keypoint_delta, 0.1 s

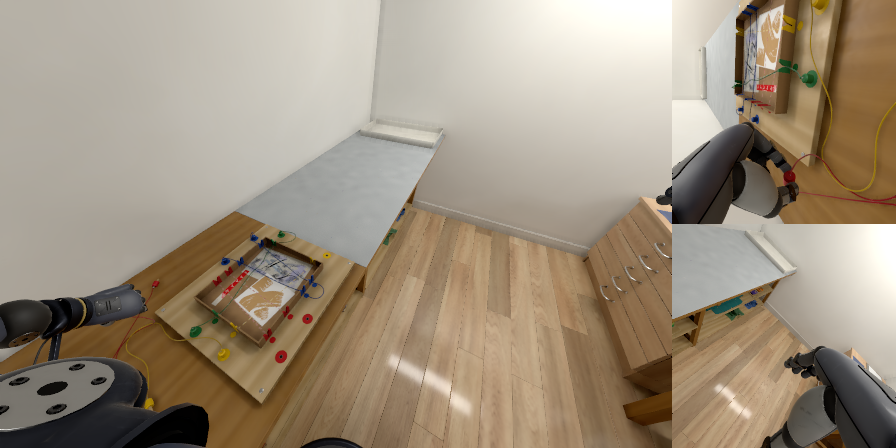R 430 165 195, 0 100 0, 34 0 94, 96, tips 15 -12 123, 21 106 124, 4 106 125, -13 107 122, -28 104 102. L -525 546 294, -47 81 36, -79 -21 -57, 5, tips 15 -32 124, 16 -58 126, 7 -45 63, -10 -42 56, -22 -42 51. Base. Head 20 40. Camera 1444, 0 64 77, 100 0 0

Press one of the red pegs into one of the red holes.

R500500500 L525499492503510468493510465t501493498i501508498m500500500r499499500l501501501 B500500500
